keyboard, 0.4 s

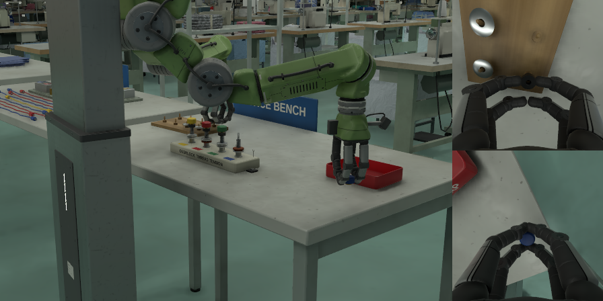R 272 427 1381, 0 100 -1, 22 -1 -98, 0, tips 19 -3 146, 18 3 147, -18 3 146, -18 -3 147. L -27 468 2142, 0 100 0, 58 0 81, 17, tips 18 17 131, 18 -16 130, -18 -8 129, -18 8 129. Base. Camera 1313, 0 25 97, 100 0 0

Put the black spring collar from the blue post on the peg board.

L> a1 f11 z3 thumb 0 6 1 index 0 -6 2 middle 0 -2 0 ring 0 2 0
